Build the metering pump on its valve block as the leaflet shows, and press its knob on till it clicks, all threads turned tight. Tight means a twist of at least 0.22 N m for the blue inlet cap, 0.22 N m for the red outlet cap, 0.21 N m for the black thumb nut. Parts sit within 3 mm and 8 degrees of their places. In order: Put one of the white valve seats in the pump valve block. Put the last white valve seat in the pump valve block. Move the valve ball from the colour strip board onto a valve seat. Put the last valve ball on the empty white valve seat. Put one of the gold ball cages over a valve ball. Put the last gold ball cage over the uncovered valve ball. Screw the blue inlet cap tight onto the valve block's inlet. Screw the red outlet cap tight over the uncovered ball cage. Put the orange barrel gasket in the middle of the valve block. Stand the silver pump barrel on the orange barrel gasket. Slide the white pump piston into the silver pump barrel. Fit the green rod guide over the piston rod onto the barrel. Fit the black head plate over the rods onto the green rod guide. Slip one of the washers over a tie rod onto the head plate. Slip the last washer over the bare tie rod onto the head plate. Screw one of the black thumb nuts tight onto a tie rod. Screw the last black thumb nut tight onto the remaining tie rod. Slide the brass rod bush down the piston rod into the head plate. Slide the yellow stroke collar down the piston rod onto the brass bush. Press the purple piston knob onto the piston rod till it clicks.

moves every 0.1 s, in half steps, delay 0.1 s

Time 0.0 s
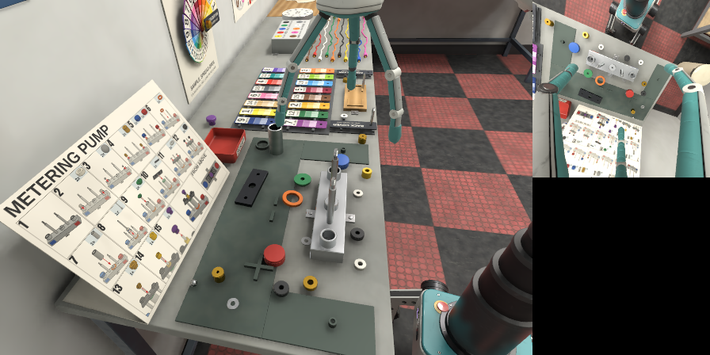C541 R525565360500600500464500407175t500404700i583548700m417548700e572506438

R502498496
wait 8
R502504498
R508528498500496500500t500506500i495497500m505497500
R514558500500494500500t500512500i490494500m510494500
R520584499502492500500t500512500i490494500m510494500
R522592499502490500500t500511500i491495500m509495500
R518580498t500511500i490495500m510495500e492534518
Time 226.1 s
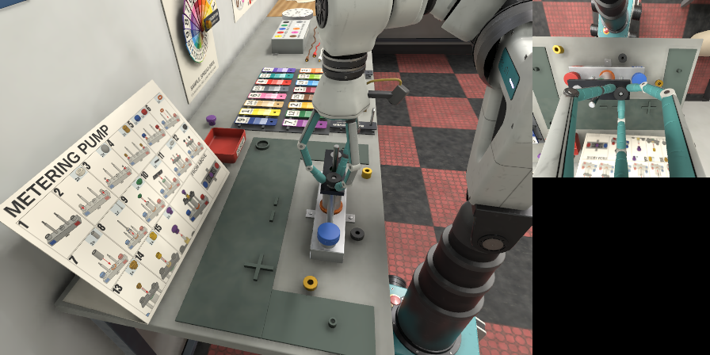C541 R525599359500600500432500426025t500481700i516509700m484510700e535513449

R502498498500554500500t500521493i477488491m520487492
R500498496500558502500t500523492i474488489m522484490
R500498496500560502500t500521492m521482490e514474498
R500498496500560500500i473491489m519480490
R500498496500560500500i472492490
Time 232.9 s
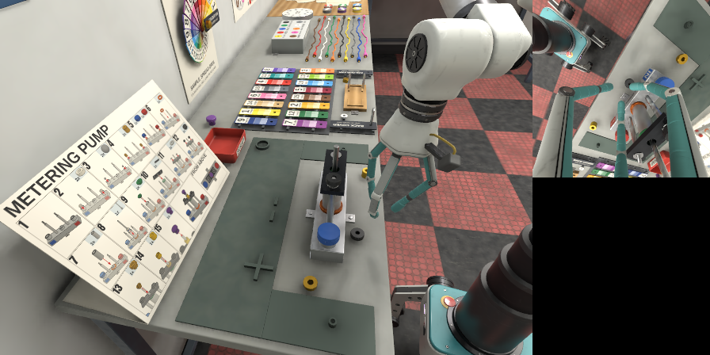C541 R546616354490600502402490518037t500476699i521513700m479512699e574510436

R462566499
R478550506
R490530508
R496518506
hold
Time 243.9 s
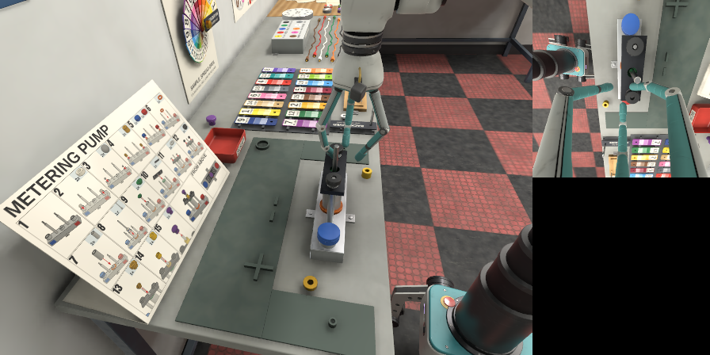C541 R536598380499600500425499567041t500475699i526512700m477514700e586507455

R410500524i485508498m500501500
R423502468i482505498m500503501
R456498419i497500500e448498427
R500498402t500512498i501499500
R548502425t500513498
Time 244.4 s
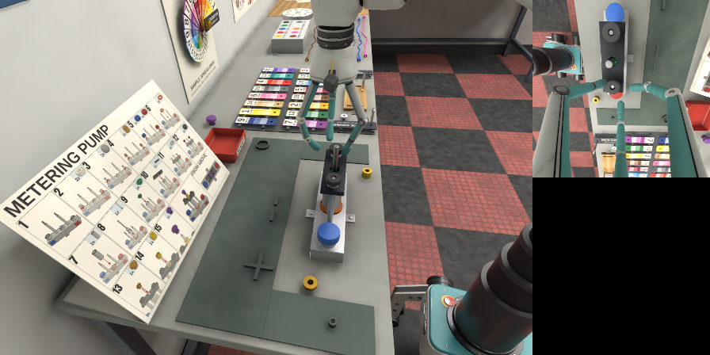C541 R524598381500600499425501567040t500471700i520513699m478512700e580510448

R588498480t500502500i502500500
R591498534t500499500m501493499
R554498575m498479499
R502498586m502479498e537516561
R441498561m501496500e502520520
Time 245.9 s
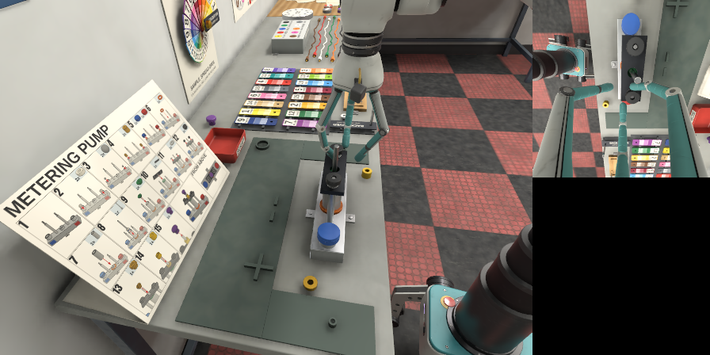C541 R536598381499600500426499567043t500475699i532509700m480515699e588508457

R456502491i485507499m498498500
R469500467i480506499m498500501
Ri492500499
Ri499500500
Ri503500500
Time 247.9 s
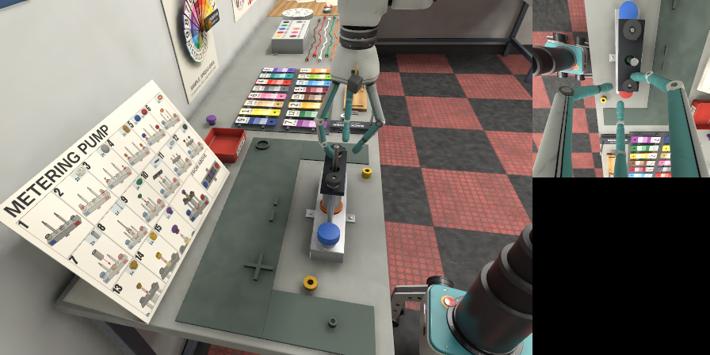C541 R532599386499600499425500566045t500475699i536509701m478510699e588509458

R456498419t500501500i497500499m500501500e446502427
R500498402t500512498i501500500e467488441
R548502425t500513498e495478472
R586498480t500502500e531478525
R591498534t500499500m502493499e551486561
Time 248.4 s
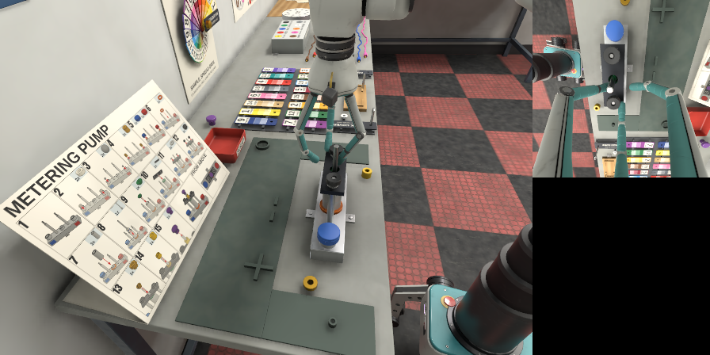C541 R527599375500600501426499567043t500477699i522513699m478527700e581508448

R554498575m498478499
R502498586m502480498
R441500563m501497500
R411502526i486508499m500502501
R423500468i482506498
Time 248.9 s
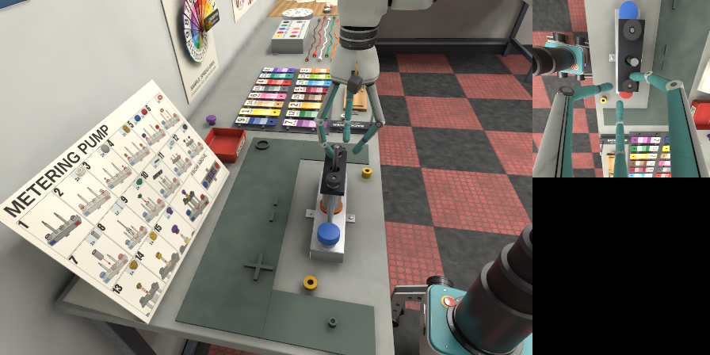C541 R532599386499600499425500566044t500475699i536507701m478509699e588509458

R456496419i497500500e446500425
R500496402t500511498e467488441
R548502425t500513498i502499501e497476474
R586500480t500503500i501500500
R591498534t500500501m502493499
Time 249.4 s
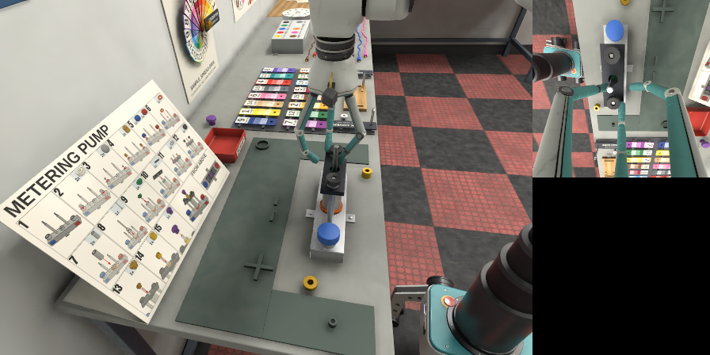C541 R526599376500600501426500567041t500475699i521513700m477520701e580509447

R554498575m501483499
R502496586t500498500m505485498
R441498561m500496499
R410502524i486508499m498498500e470522479
R423502468i482505498e451510443
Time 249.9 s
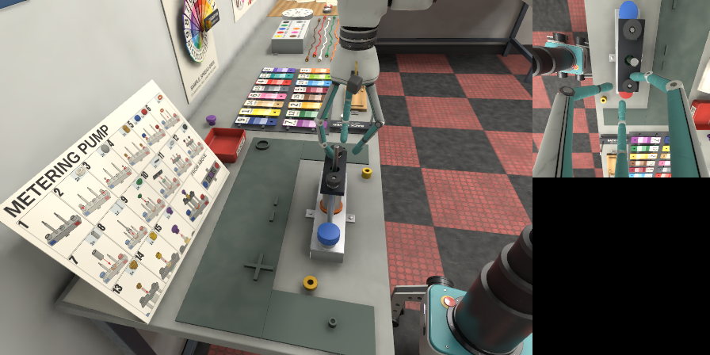C541 R530599387499600499426500567040t500474700i527512700m480512699e586511457

R456498419i497500500
R500498402t500512498i501500500
R546500423t500514498
R586498480t500503499
R591496534t500499500m501493499e553484563
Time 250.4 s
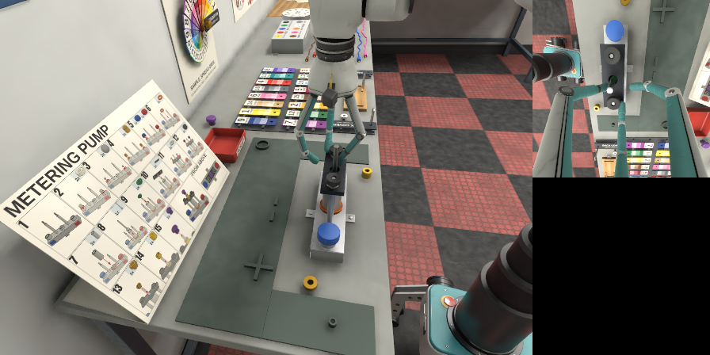C541 R525600375500600500426500567040t500476699i522513700m477520700e580510447

R556498575m500484499
R516498586m491477501
R473496541m497490500
R456502491502496498500i484504498m498497500
R467500469502468498500i478508498
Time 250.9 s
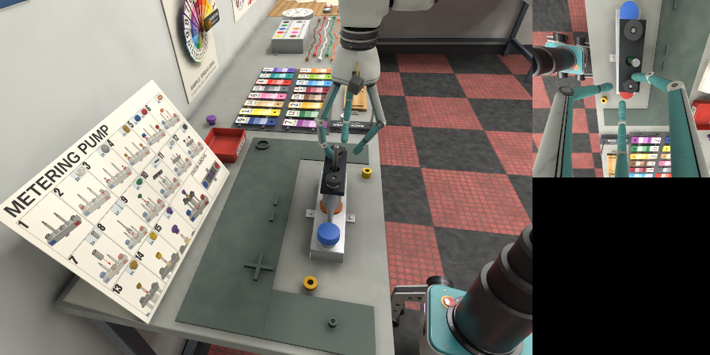C541 R534599385499600499425500566046t500475699i539505701m479512699e588509458

R485498468502436500500m500502500e474518481
R496498486502410500500i500499500e486526502
R500498496500402500500e492526510
R500498498500426500500i504500500
hold
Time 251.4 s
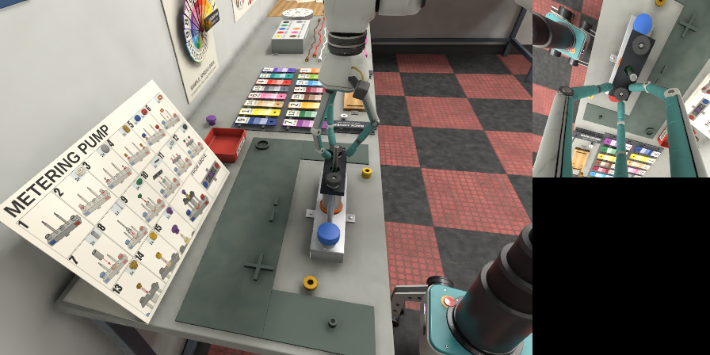C541 R529600381500600500403500523036t500475699i520512699m478512699e582514455

Ri501500500
hold
hold
R502498498500502500500t500502500i499499500m502499500
R502498498500504500500t500504500i496498500m504498500
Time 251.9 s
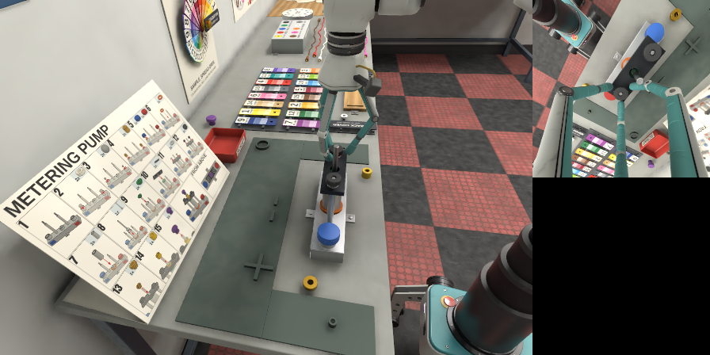C541 R529599381500600500401500512037t500475699i522512699m478512699e582514455

R502498498500508500500
R502498498500510500500t500504500i496498500m504498500
R502498498500518500500t500504500i497498500m503498500
R502498496500524500500t500504500i497498500m503498500
R502498496500536500500t500500501i497498500m504498500
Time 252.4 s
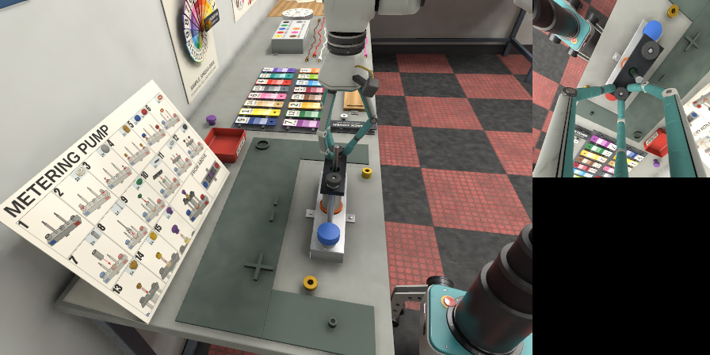C541 R529599381500600500402500522026t500481699i517509699m484510699e583514455

R500498496500546500500t500503499i496498499m504498499
R500498496500554500500t500510496i487494495m512492495
R502498496500558500500t500518493i478490491m520486491
R502498498502560500500t500519493i476490490m522483489e506480492
R502498498502560500500i476491491m520481490
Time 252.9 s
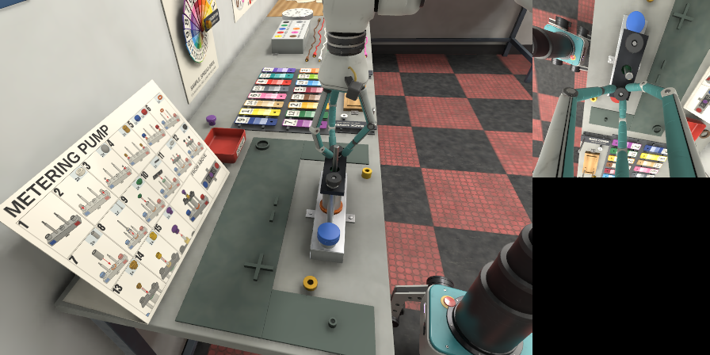C541 R529600381500600500414500552022t500483698i516506698m487512699e583512454

R500498496500560500500i475492491m518479490
R500498496500558502500i473494491m517479491
R500496496500554502500i473495491m516478491
R500496496500550500500i473496491m516477491
R500496496500538500500i472497491m515476491
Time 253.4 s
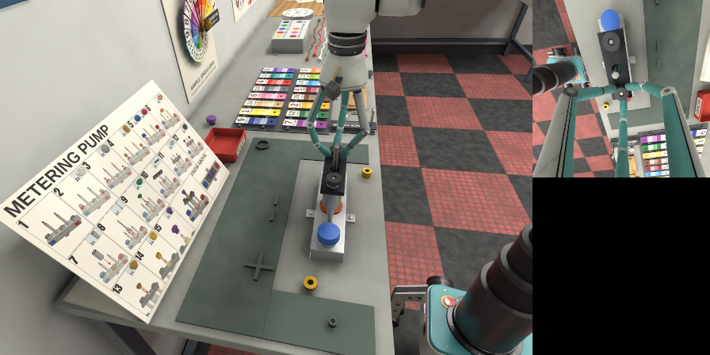C541 R530600381500600500442500581022t500483698i517505698m488512698e584508452

R500498498500528500500
R500498498500520500500i472499491m515474491e504490496
R500498498500516500500
R502498498500498500500i471500491m514473490
hold
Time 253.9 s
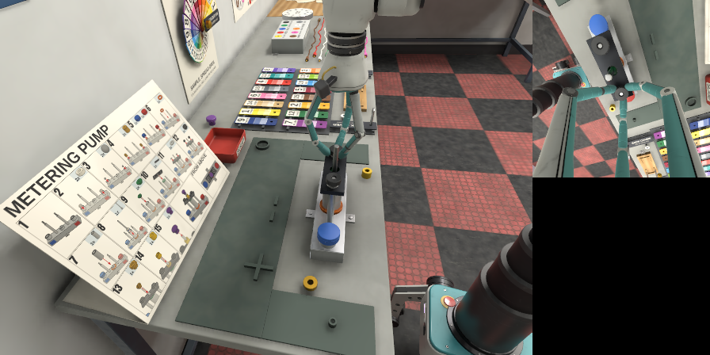C541 R529600381500600500456500590021t500483698i516505698m488512699e585506451

Ri471501491m514471490
hold
Ri471502491
Rt500512496i480499494m512483493
Rt500503499i494500498m503495498
R502496496t500499500i501499500m500501500
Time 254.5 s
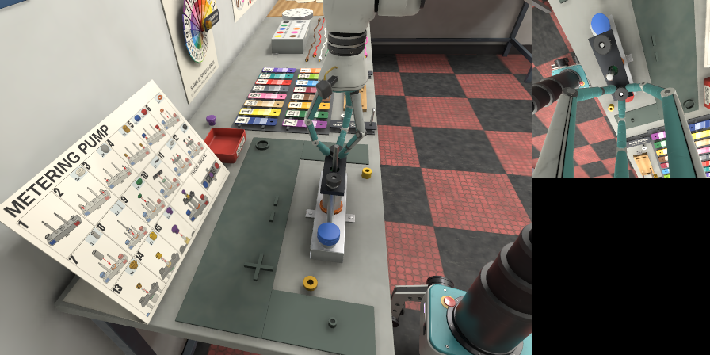C541 R529600381500600500453500588022t500483698i516507699m486510699e585506452

Rt500499500i501500500m499500500
R500490496t500498500i501501500m498500500
R500466496500502500500t500498500i501501500m498500500
R502436498500506500500t500493500i505504500m493502500
R502404496500508500500t500491501i508507500m490504500
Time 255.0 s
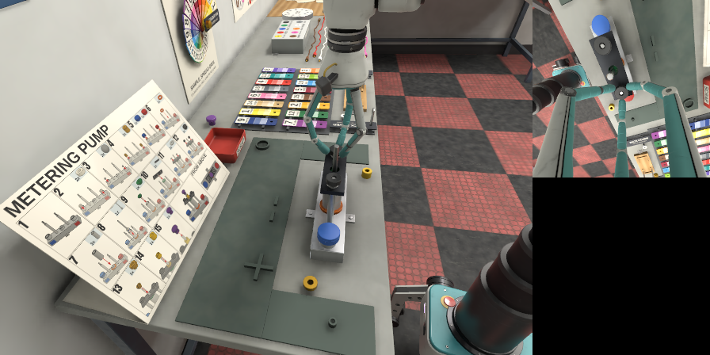C541 R529597381500600500454500589028t500480698i519507699m483512699e585506451

R500390488500510500500t500492501
R487404458502510500500i503505501
R476438424502510500500t500498500m499500500
R466486397502510500500
R460522383500512500500t500499500e442508401
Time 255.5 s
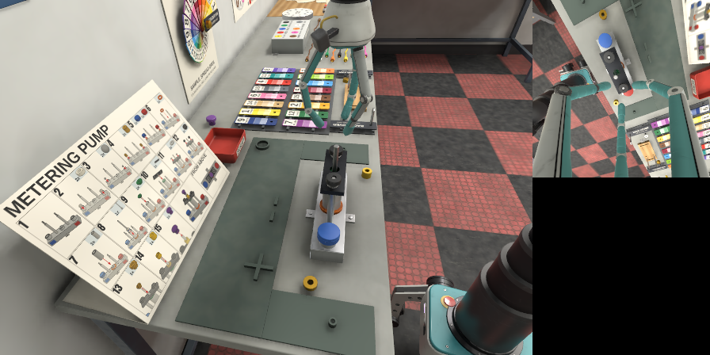C541 R526579372500600500461500592048t500470699i526515700m474516699e584498442

R459544379500512500500e440518397
R457552379500512500500e442526393
R459552379500510502500e446532393
R459554379500510502500e452538393
R459554379498512502500e456542389
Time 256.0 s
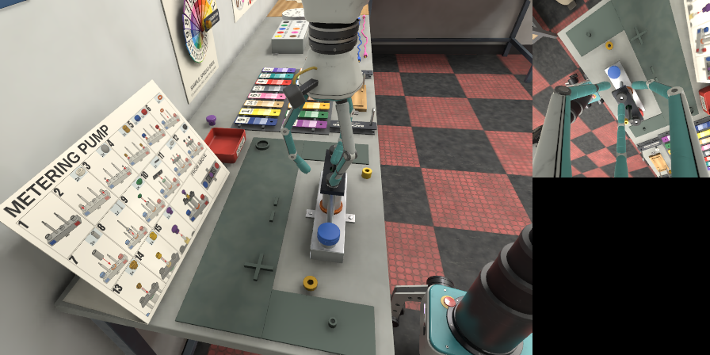C541 R518588350500600501468500595048t500470699i526515700m474515699e574502424

R461558381498512502500
R466572395500512502500
R472590415500510502500
R481610444500510502500
R491620470498510502500e475560469
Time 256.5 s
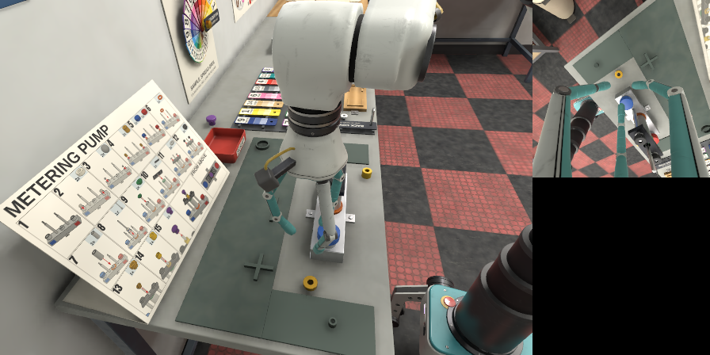C541 R510606327500600501476500597048t500470699i526515700m474515699e565515399

R498616490500510502500e482552484
R502600500500508502500e486542492
R508576504e490530498
R510554506
R510532506
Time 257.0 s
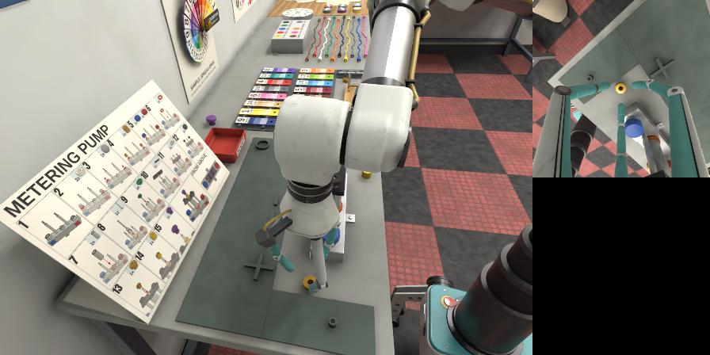C541 R510625326500600501481499598048t500470699i526515700m474515699e562523396

R508516506
hold
hold
R502498500
hold
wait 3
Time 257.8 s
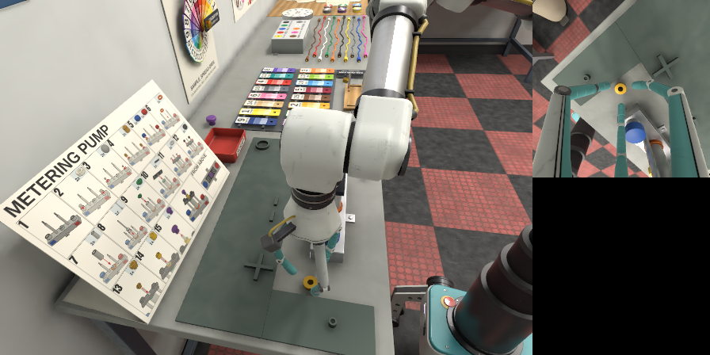C541 R511628327500600501481499598048t500470699i526515700m474515699e562524397

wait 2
R506518500t500503500i497498499m502498500
R506536500498500500500t500504500i495497499m504497500
R506542500t500504500i495497500
R504530500t500504500m504498500
R504516500t500504500i497498500m504498500
R504506498t500504500i496497500m504498500
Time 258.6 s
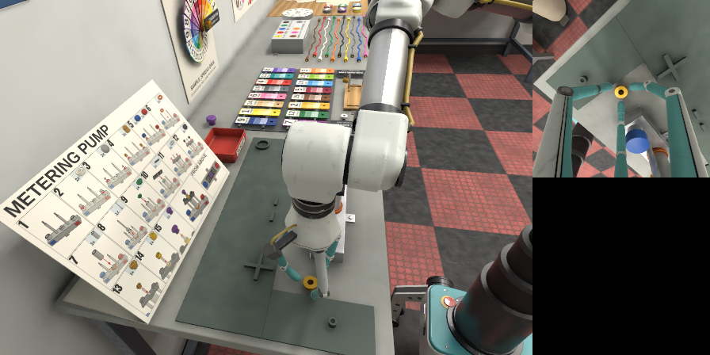C541 R511634327500600500481500598037t500475699i521512699m478512699e561527398

R502500498t500504500i496497500m504498500
Rt500504500i496498500m504498500
Rt500504500i496498500m504498500
Rt500504500i495498500m504498500
Rt500499500i499500500m501500500
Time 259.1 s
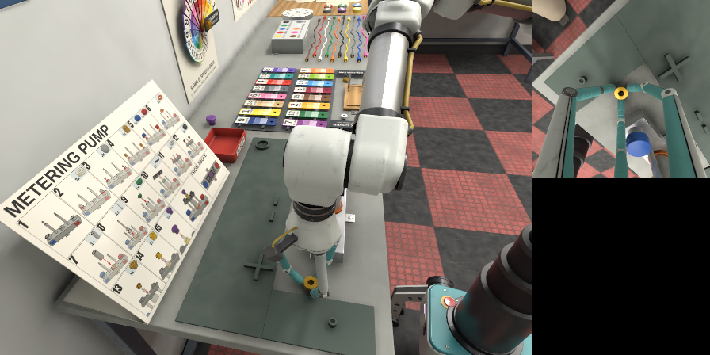C541 R512635327500600500481500598024t500481700i516509700m484509700e561527398

Rt500504499i494497498m505497498
Rt500508497i489493495m511494496
Ri489494496m510494496
R502486500
R502466500
R502436504500498500500m510494497
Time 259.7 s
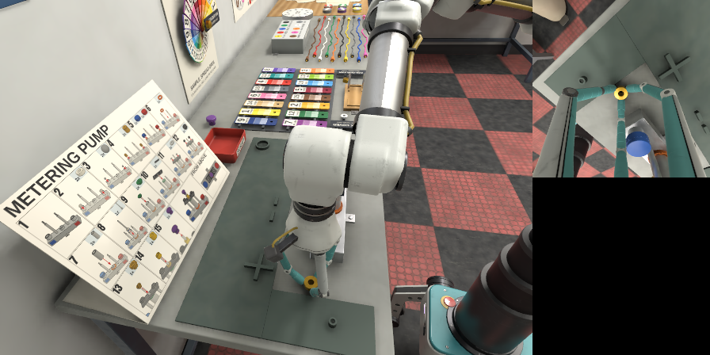C541 R512634327500600500481500598022t500482699i515509699m485509699e561526398

R506408510500496500500e514454520
R511390528e521438534
R519380548500494500500e527430555
R527382567e532430571
R530386581500494498500e536434583
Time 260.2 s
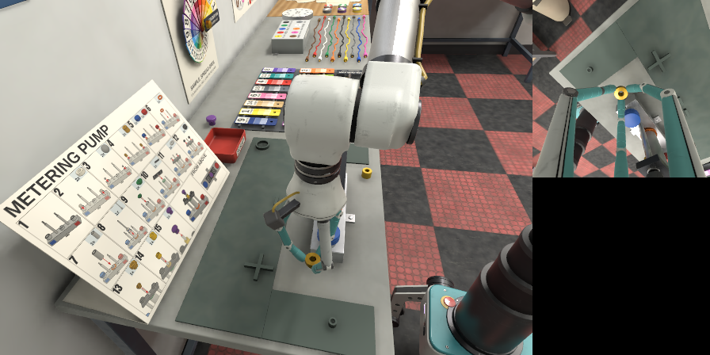C541 R513615332499600499478500598022t500482699i515509699m485509699e565514407

R532388587502494498500
R534390587502494498500
R534390587502494498500
R534392587500494498500
R532392587500494498500e554456577
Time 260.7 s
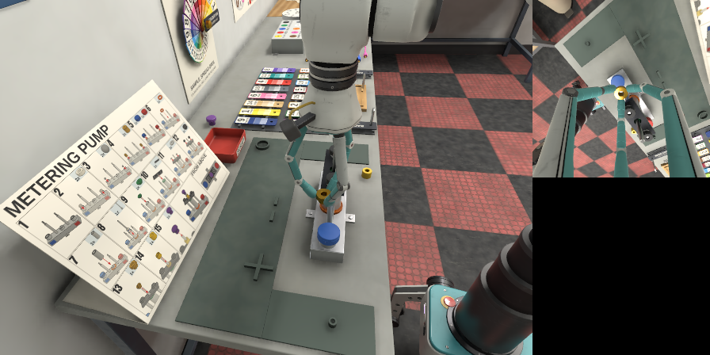C541 R519594348500600500475500597022t500482699i515509699m485509699e573503421

R532394585500494500500
R530400577502494500500
R525412565
R521442550502496498500
R515480530
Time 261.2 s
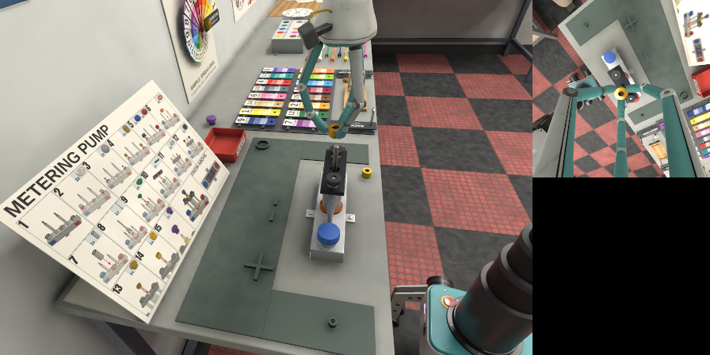C541 R525573366499600499471500596022t500482699i515509699m485509699e584495436

R510506514
R506516504
R504512500
R504508500
hold
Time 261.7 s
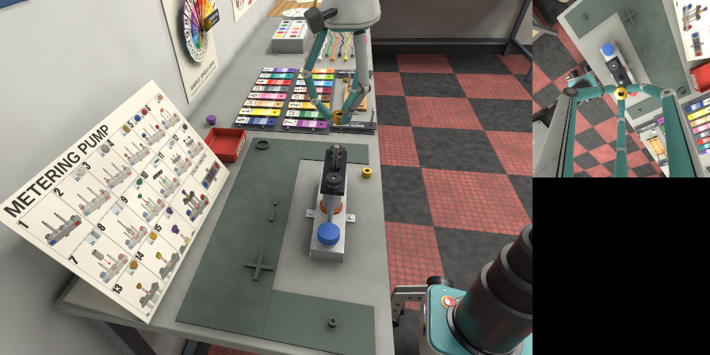C541 R527572370500600500469500595022t500482699i515509699m485509699e586495440

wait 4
R500498496
hold
Ri490496496m511495496
hold
R502498496
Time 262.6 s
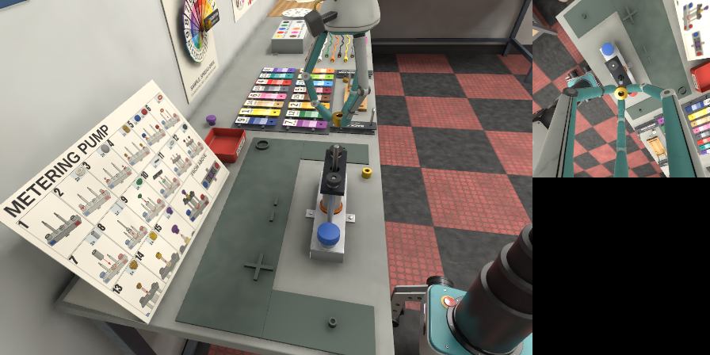C541 R527573370500600500470500595022t500483699i515509699m485509699e586495440

hold
hold
R500520494
R500540494e490512500
R500554494e488516502
R500552494
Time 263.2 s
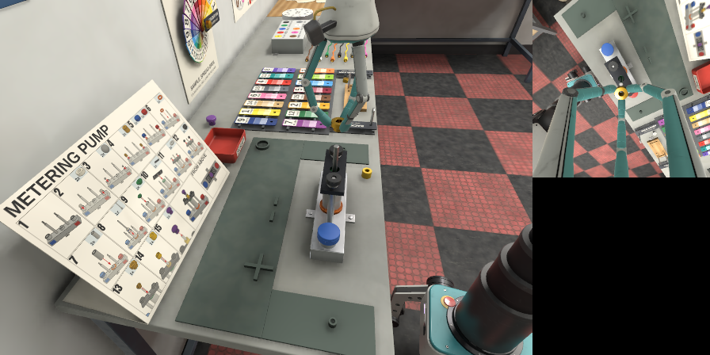C541 R527577370500600500470500595022t500483698i515509699m485509699e585496440

R502544496
R502536496
R502538498
R502546498
R502554500
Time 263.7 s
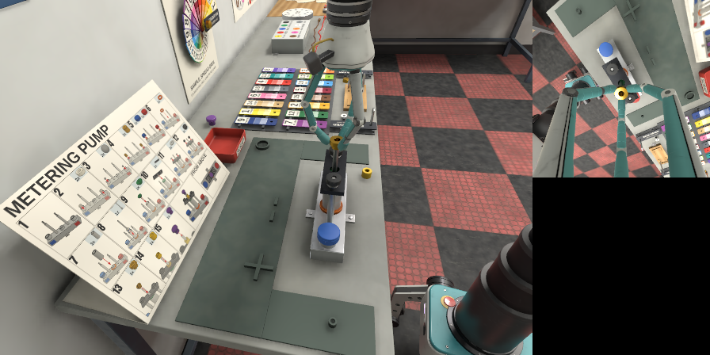C541 R527587370500600500470500595022t500483698i515509699m485509699e583500441

R502558498
R502552498
R502546496e490514500
R502536498e492510498
R502528498e494508500
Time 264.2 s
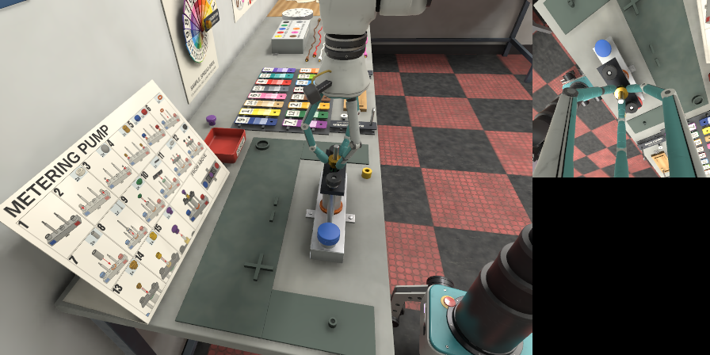C541 R527598370500600500469500595022t500483698i515509699m485509699e580503441

R502518498
hold
hold
hold
R502498496t500504499i492497498m507495497
R502496496t500501499i497499499m502498499
